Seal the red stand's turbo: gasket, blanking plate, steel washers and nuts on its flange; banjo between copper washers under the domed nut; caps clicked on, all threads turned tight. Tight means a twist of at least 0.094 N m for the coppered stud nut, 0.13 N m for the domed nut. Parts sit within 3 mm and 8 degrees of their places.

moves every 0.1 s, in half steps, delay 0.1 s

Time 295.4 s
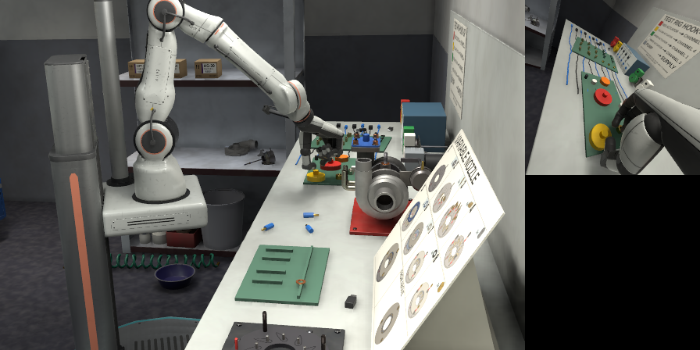C517 R545645733504600503572495569012t525543655i525591657m508562605r486558594l470555585e440520704

hold
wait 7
R494514506
R490528512
R490530510
R496522504
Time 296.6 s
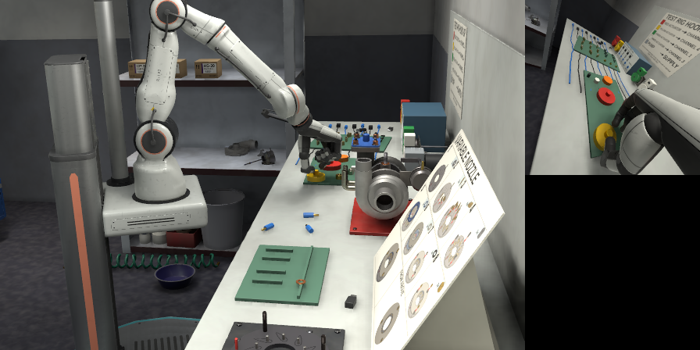C517 R543649735504600503572495569012t525543655i525591657m508562605r486558594l470555585e441520704

hold
R500504500
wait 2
Rt500502500i500497499
Rt500504500i501494499
hold
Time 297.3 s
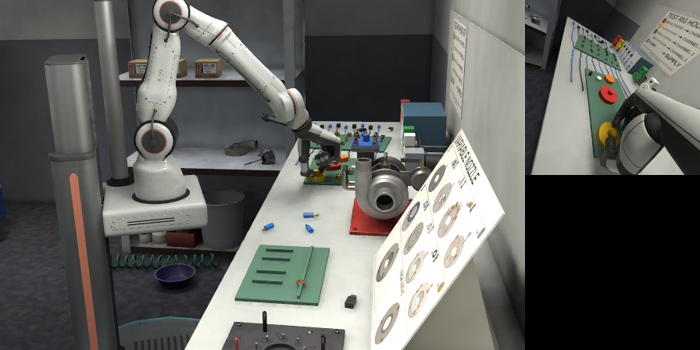C517 R543651735504600503572495569011t525544654i525589657m508562605r486558594l470555585e443521704

Rt500503500i501495500
Rt500502500i500496500
Rt500502500i500499500
Rt500498501
Rt500502499i500496498m500500499r500500498l501501498
Rt501506497i501492496m501500495r500500496l501501496
Rt501509496i502490495r500500496
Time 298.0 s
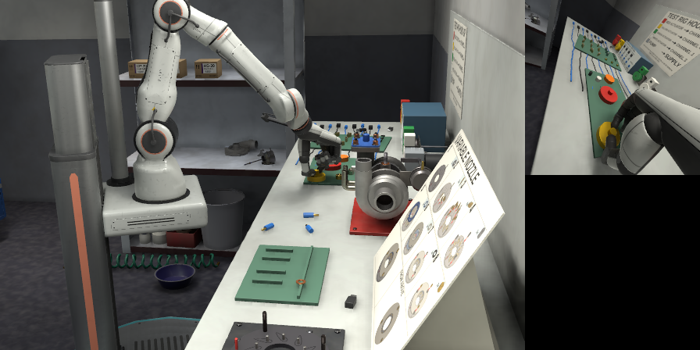C517 R544652735504600503572495569004t524548654i526583656m509561604r486558593l470556584e443521704

R498498500m500500495r500500496l501501496
R498492500t501510497i501491497m500500495r500500496l501501496
R500488500r500501496
R500482498i501490496m500500496r500501496l500501497
R500480498m500500496r500501496l500501497
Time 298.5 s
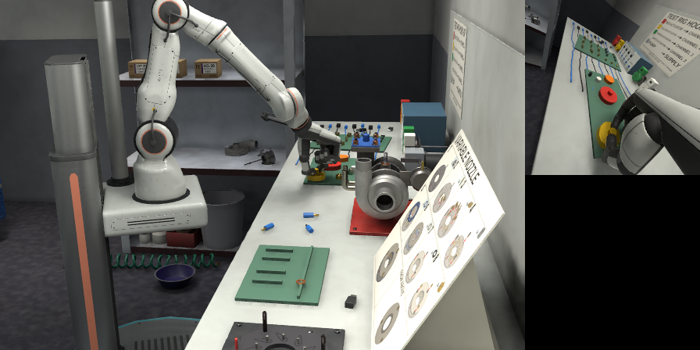C517 R543650735504600503572495569002t524549654i526582656m509562596r486558586l470557578e442520704

R500480500
R500484500m500501496r500501496l500501497
hold
hold
Rm500501498r499502499
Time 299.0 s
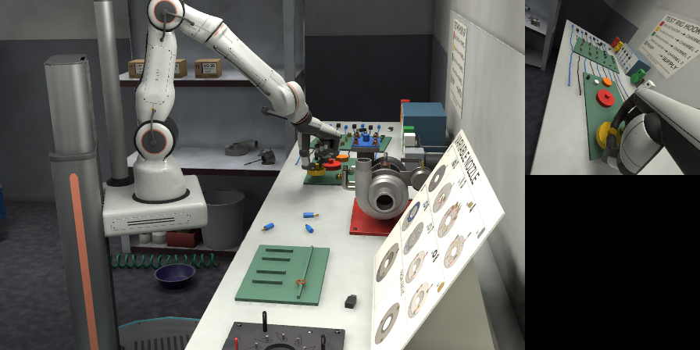C517 R544646735504600503572495569002t524549654i526582656m509563591r486559581l469559573e440520704

hold
R496500500
R482508500
R470516502
R478518502
R492518500
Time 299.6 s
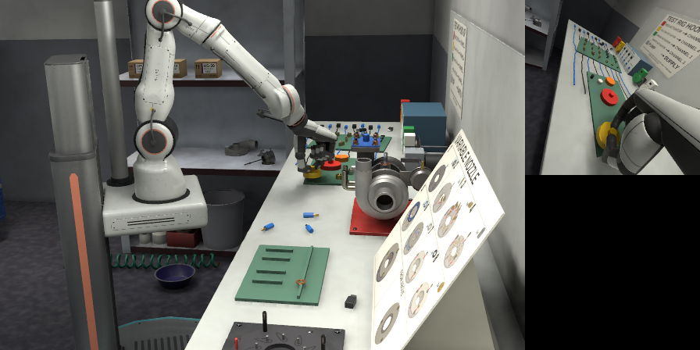C517 R540649736504600503572495569003t524549654i526582656m509564589r486561580l469559573e438520704

R498512498
R498506498
hold
R500500500
hold
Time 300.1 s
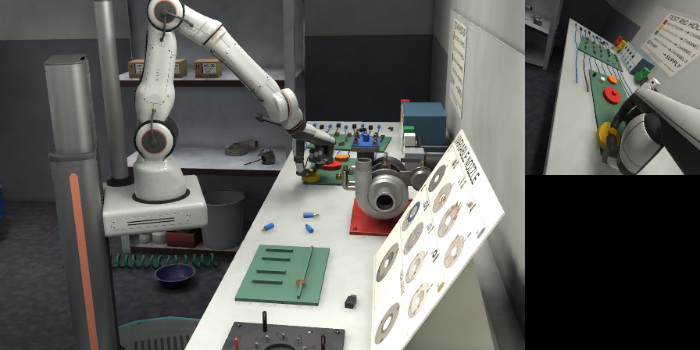C517 R539651736504600503572495569003t524549654i526582656m509564589r486561580l469559573e439520704

hold
Rt501508497i501493497r500501499
Rt500503499i500497499r500500499
Rt500499500i500501500r500499500
Rt500499500r500499500
Rt500498500i500502500
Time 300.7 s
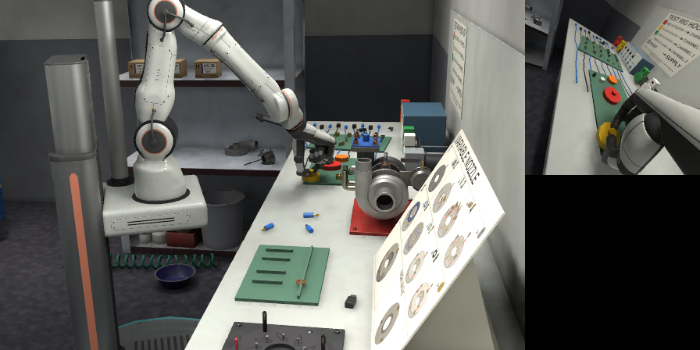C517 R539651736504600503572495569006t524547654i525584657m509564589r486560580l469559573e440520704

Rt500498500i500502500r500501500
Rt500494500i499507499m500499503r500500502l500499502
Rt500494500m500499508r500497504l501497504
Ri499505500m500497510r500498508l501497508
Rm500499510r500499505l500499505
R498496500m500500508r500500503l500500503
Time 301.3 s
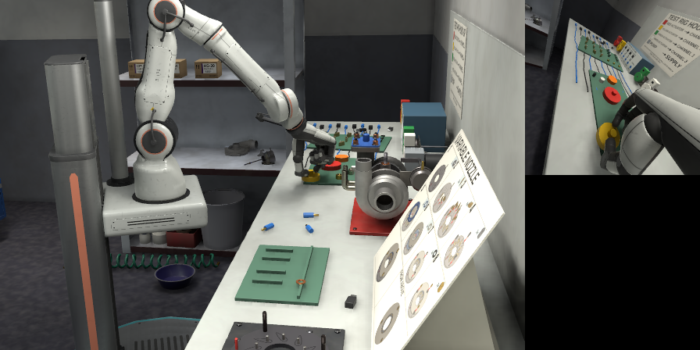C517 R539651736504600503572495569014t524541654i525591656m509561598r486558587l469556579e440520704

R498486498r500500503l501500502
R498474498502500502500t501501501m499501503l501500502
R502470496510506512500t501502500r500500503l501500502
R504472494518512524500t500502500r500500503l500500503
R506478492524518536500m500500501r500500503
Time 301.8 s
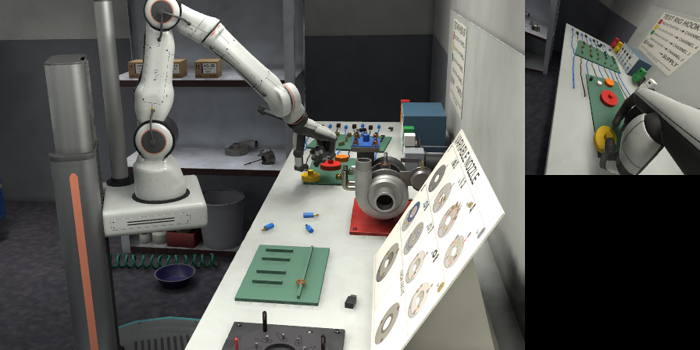C517 R539646736496599510576496565014t525541654i524592656m509562605r486558592l470556583e439520703

R508482492526522544500r500499502
R510486492524524550500
R510486492520526554500l501500500
R510488494514528554500
R510488494508528554500
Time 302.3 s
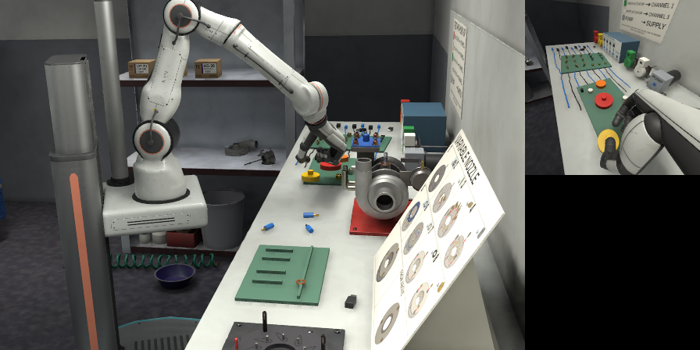C517 R540641735459584536585522547014t524542654i524592656m509562605r486557594l470556584e455524701

R508490496504530554500
R508492496498530552500
R508492496494532552500
R508492498490532550500
R506492498488532548500
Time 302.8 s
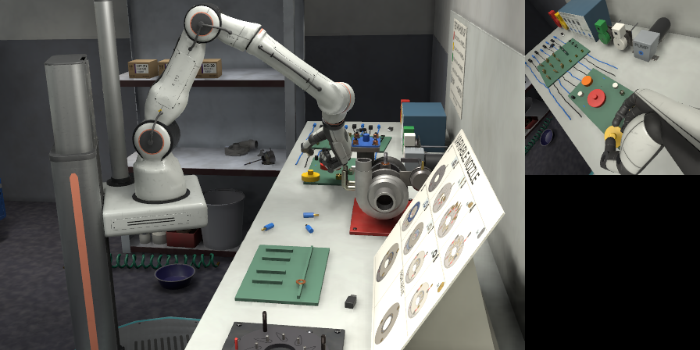C517 R541637735438560550577560524014t524542654i524592656m509562605r486557594l470556584e465528699

R506492498484534548500
R506494498480536546500
R508496500478536544500
R508496500476534540500
R506496498472536540500
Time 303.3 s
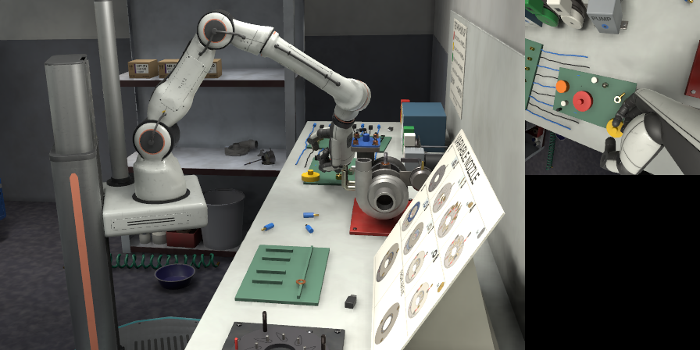C517 R543635735435541564546588489014t524542654i524592656m509562605r486557594l470556584e473533700

R506496500470536536500
R506498500468536536500
R506500502468536532500
R504500502466538530500
R502500502464540528500
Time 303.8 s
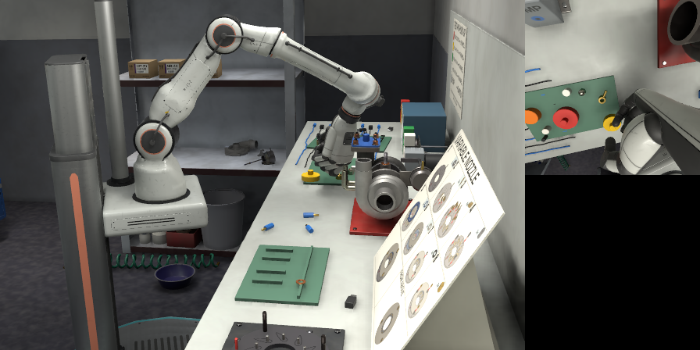C517 R546635735447542574504588453014t524542654i524592656m509562605r486557594l470556584e479536702

R504500502464538526500
R504500504462538526500
R504500504460540524500
R502498504460540520500
R502498506460540518500
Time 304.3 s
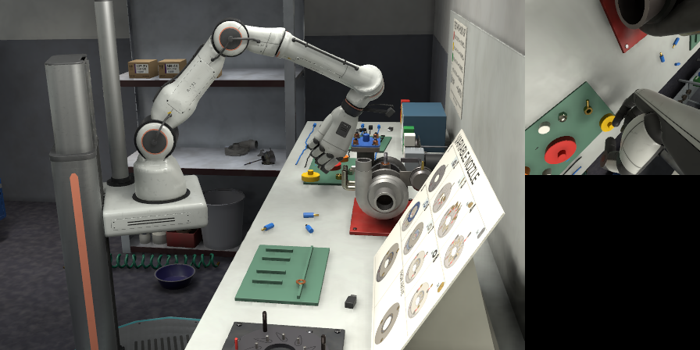C517 R548636736465558573462563432013t524542654i524592656m509562605r486557594l470556584e482539706

R502500506460540516500
R502502506458540516500
R502502506458540514500
R504502508458542512500
R504502510458542508500
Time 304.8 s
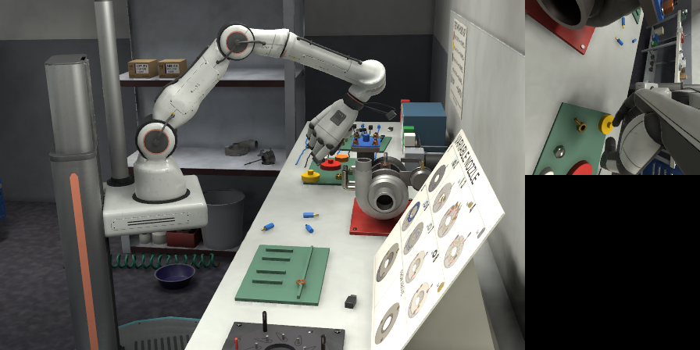C517 R550638736480581556429527435013t524542654i524592656m509562605r486557594l470556584e485542711

R504504508458540508500
R504504510456540506500
R506506510456542504500
R506506510458542504500
R508510508458542502500
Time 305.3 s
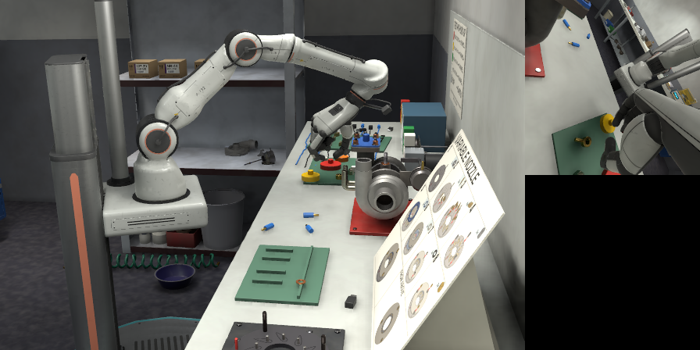C517 R553640737491597523407500463013t524542654i524592656m509562605r486557594l470556584e490548717

R514518510464536500500
R522528510472528500500
R528534506484516500500
R526534504
R516522502
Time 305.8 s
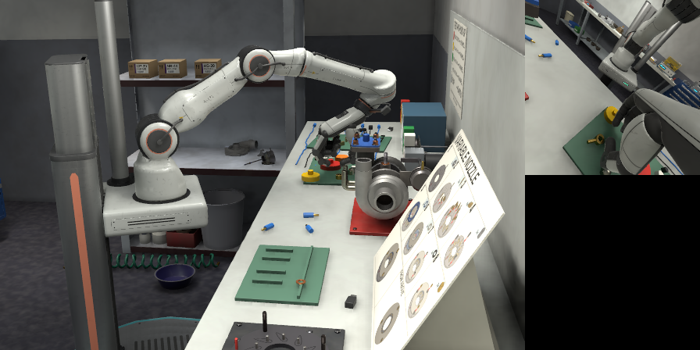C517 R559647738492600498401492489013t524542654i524592656m509562605r486557594l470556584e498560722

R506508500
hold
hold
hold
hold
hold
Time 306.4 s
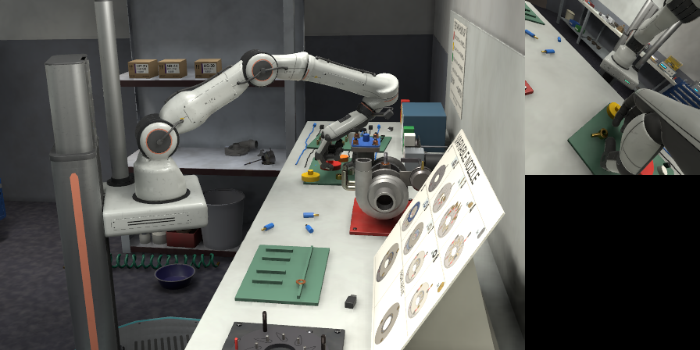C517 R560649739493600499401493488013t524542654i524592656m509562605r486557594l470556584e500563723

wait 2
R500510488
R500522480
R500526482
R498520494
R498510498
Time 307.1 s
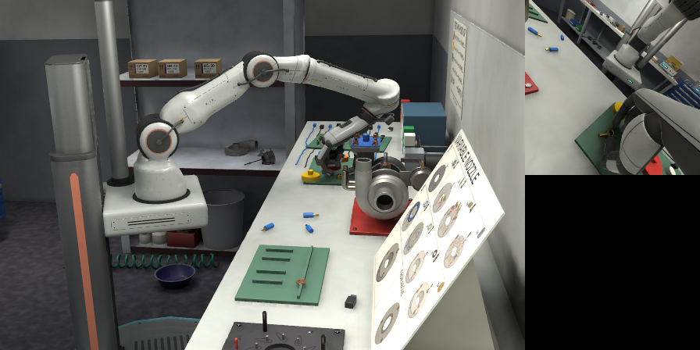C517 R561653736493600499401493488013t524542654i524592656m509562605r486557594l470556584e501564722

hold
hold
hold
Rt500502500i500497500
Rt500504500i500495500
hold
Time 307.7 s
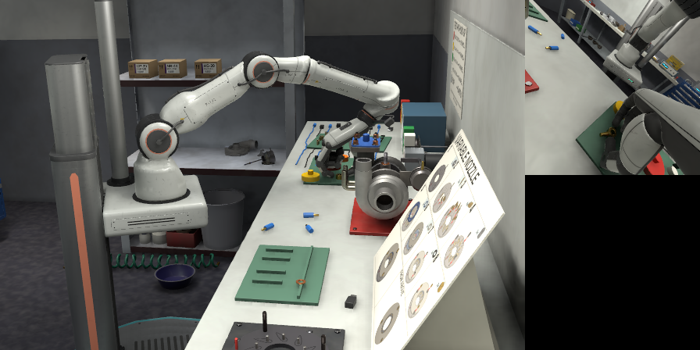C517 R561654736493600499401493488012t524543654i524591657m509562605r486557594l470556584e501564722

Rt500503500i501495500
Rt500502500i501495500
Rt500502500i501495500
Rt500499500i500499499
Rt501502498i500497497m500500497r500501497l500500498
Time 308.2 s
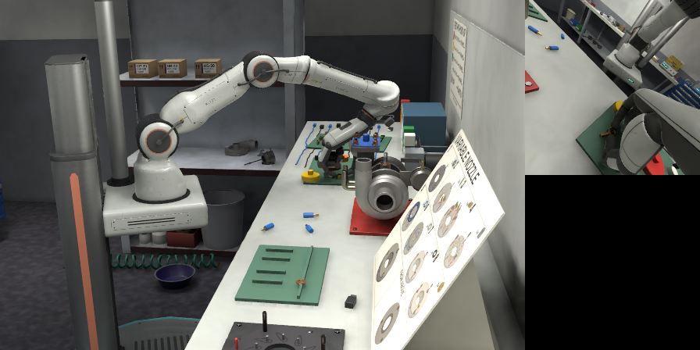C517 R561654736493600499401493488006t524546655i526585658m509562605r486557594l470556584e501564722

Rt501504498i501495497m500500495r500500496l501500496
Rt501505498r500500496
Rt501506498i501495498m500500495r500500496l501501496
R498494498i500495499m500500496r500500496l501501496
R498490498m500500496r500501496
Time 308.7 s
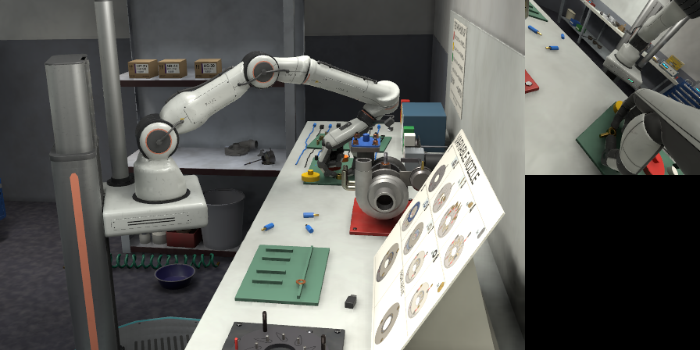C517 R561654736493600499401493488006t525546654i526584656m509562599r486557588l470557579e501564722

R498486498m500500496r499501496l500501497
R498484500m500500496r499501496l500501497
R498484500i501495497m500500496r499501496l500501497
R498486498m500501496l500501497
R498492498
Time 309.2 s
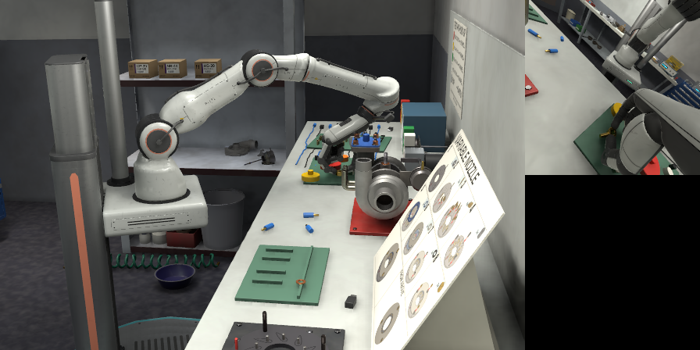C517 R561651736493600499401493488005t525546654i525584656m509562592r486558582l470558574e500563722

Ri501495498m500502498r500502498l500501499
hold
hold
R500478494500488498500r499502499
R502458488500472498500
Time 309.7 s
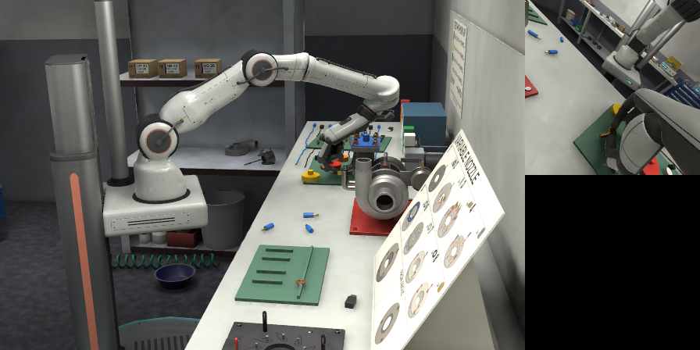C517 R561649735493600499401493485006t525546654i525584656m509564589r486560580l469559573e500562722

R504440476500458500500
R506434466498446500500
R508434460498440500500
R508438460496438500500
R508444458496436500500
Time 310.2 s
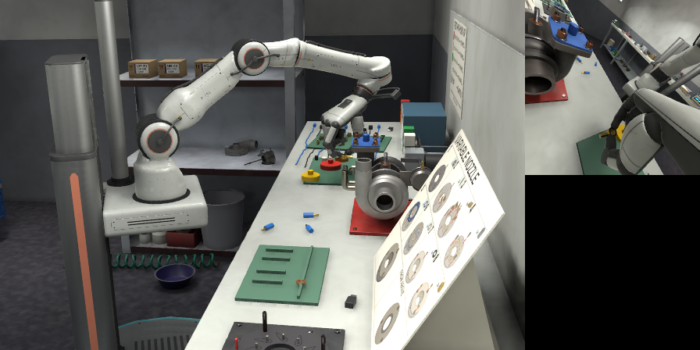C517 R563634728495600497417494445006t525546654i525584656m509564589r485561579l469560572e494555723

R508446456496436500500
R508450456498438500500
R510452458498438498500
R510454458498436498500
R508456458498436498500
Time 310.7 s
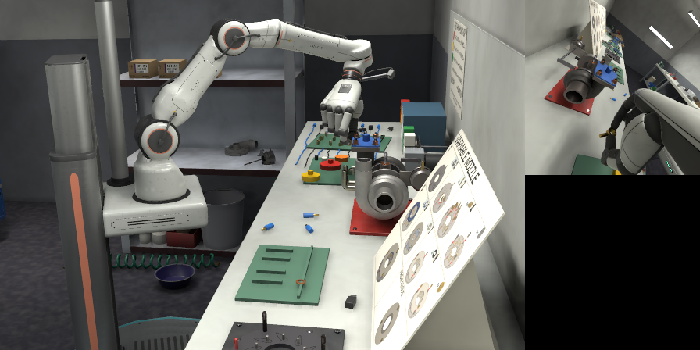C517 R566621716497600495462494408006t525546654i525584656m509564589r485561579l469560572e480540721

R508458458498438498500
R508458456498438498500
R508462456498438498500
R508462454500436496500
R510464454500436496500
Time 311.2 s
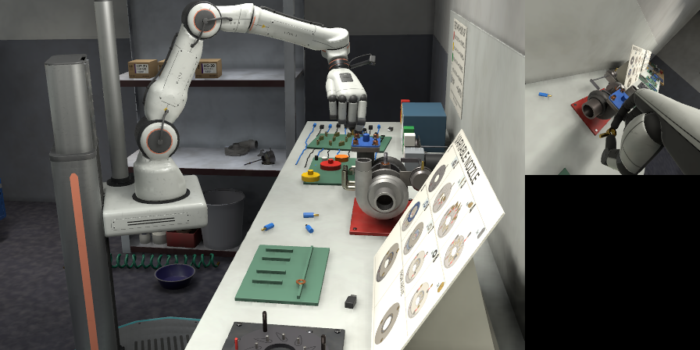C517 R569611705500600494520494402006t525546654i525584656m509564589r485561579l469560572e461527714

R510464452500438496500
R510468452500438498500
R510468452502438496500
R510470450502438496500
R508472450502440496500
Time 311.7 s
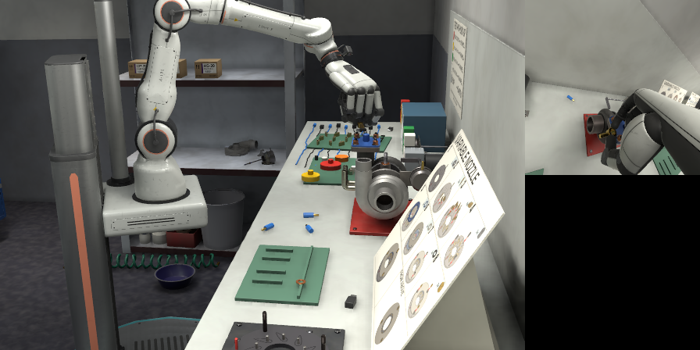C517 R572603693503600497571496430006t525546654i525584656m509564589r485561579l469560572e443521705

R508476454502446496500
R510480458502454496500
R510484460500460496500
R508486462500464496500
R508488464502466498500
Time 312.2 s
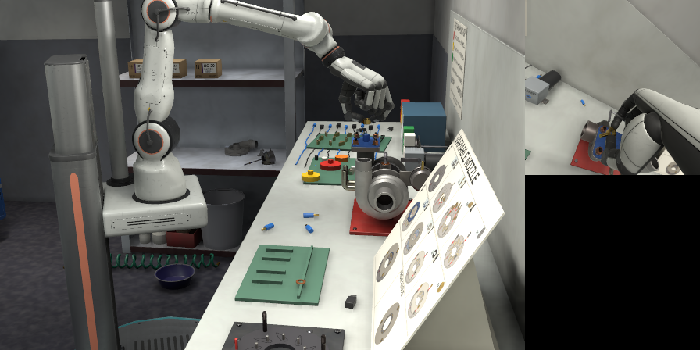C517 R574599682505600499595496468006t525546654i525584656m509564589r485561579l469560572e437520702

R508490464502466498500
R510494464502464498500
R508496462502464500500
R510498458502462500500
R512502454502458498500
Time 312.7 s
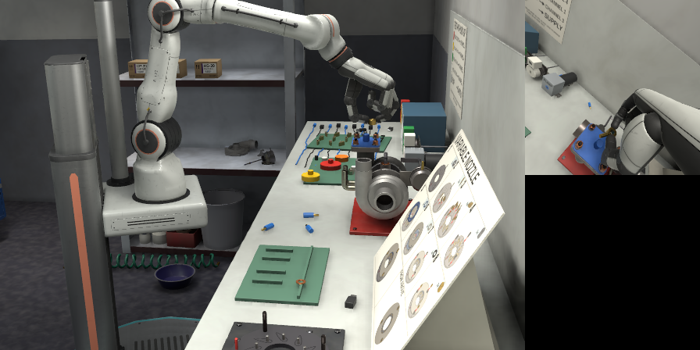C517 R577597671504600502600496505006t525546654i525584656m509564589r485561579l469560572e445521696

R514510446502452498500
R514518442502448500500
R516532440502444500500
R514542442502446500500
R510540454502458500500
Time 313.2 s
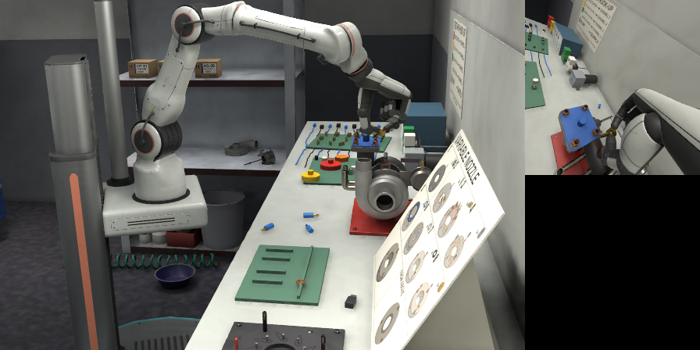C517 R581604656503600505586495551006t525546654i525584656m509564589r485561579l469560572e464531682

R506532470502472500500
R502516488500486500500
R498508496500494502500
hold
R498500500
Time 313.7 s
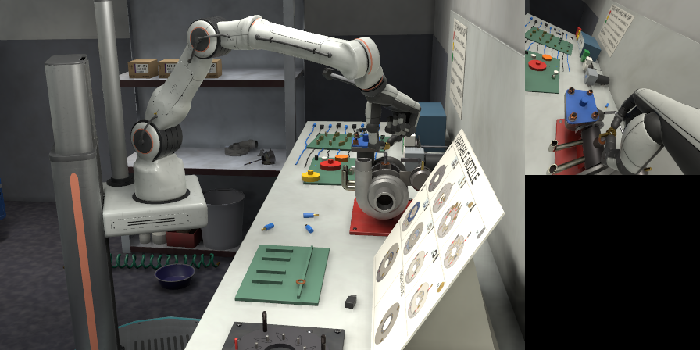C517 R582609652501600506577495563006t525546654i525584656m509564589r485561579l469560572e471536676

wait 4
R496496502
hold
R496496502
hold
hold
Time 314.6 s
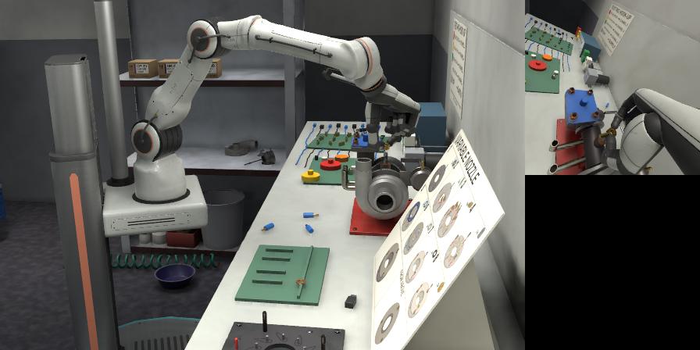C517 R582609652501600506578495563006t525546654i525584656m509564589r485561579l469560572e471536676

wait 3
R498502502
R498506502
R500506502
R500504500
R500504500
R500504502
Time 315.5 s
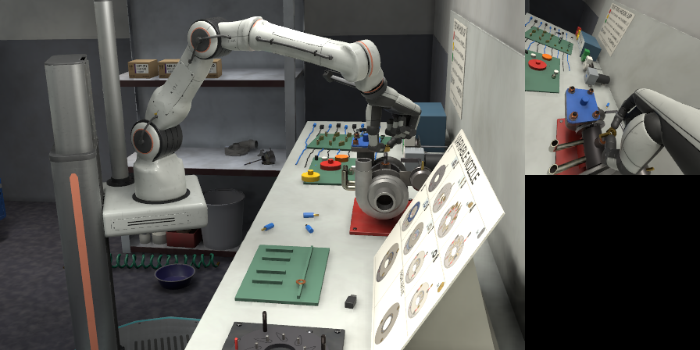C517 R582611652501600507578495563006t525546654i525584656m509564589r485561579l469560572e471537676

R498506502
R498506500
R498508500
R496510502
R496514502
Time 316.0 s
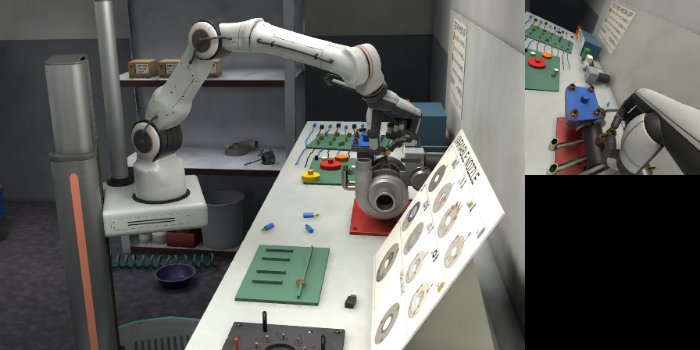C517 R583613652501600506578495563006t525546654i525584656m509564589r485561579l469560572e472537676

R498512500
R498512500
R498512502
R498510502
R498506500
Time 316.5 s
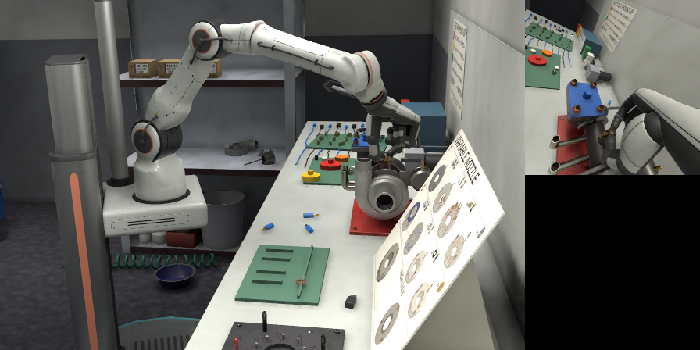C517 R583617652501600507578495563006t525546654i525584656m509564589r485561579l469560572e472537675

R496502500
hold
hold
hold
Rt500504498i500496498
Rt500502500i500499500
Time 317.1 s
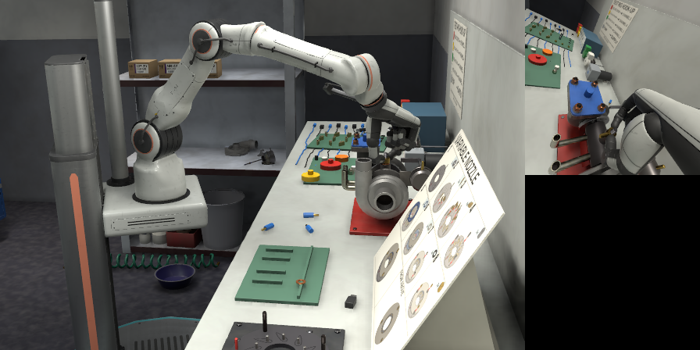C517 R582618652501600506578495563006t525546654i525584656m509564589r485561579l469560572e472537675

Rt500499500i500501500
Rt500499500i500501500
Rt500498499i500502499
Rt500497500i500502500
Rt500496500i499504500
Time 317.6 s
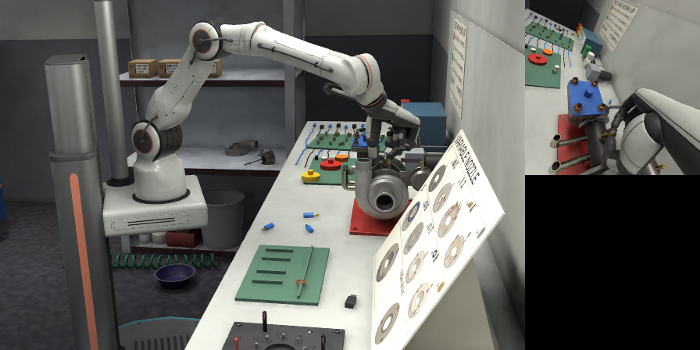C517 R582618652501600506578495563010t524544654i525587656m509564589r485561579l469560572e472537675

Rt500498500i499504500m500499505r500498503l501498503
Rm500499508r500499505l500498504
Ri500501500m500500508r501496507l501497508
R498496502m500500508r500498508l500499505
R498486500m500499507r500500505l500500504
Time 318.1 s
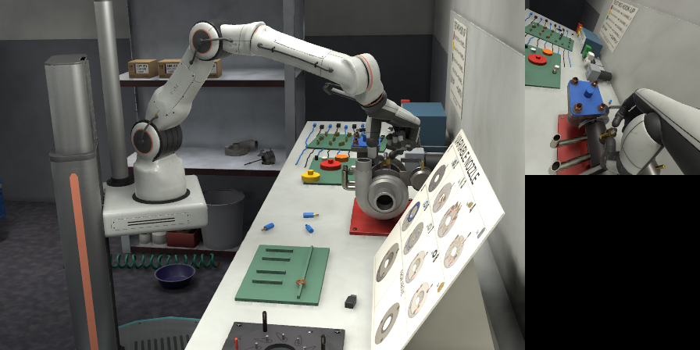C517 R582618652501600506578495563014t524542654i525591656m509563598r486557586l469556579e472537675

R498472498m500500503r500501505l501500502
R496456496m500500503r500500503l501500502
R492448490r500500503l501500502
R474450462500504500500t500500501r500499502l500500502
R455458426500510500500m500500501
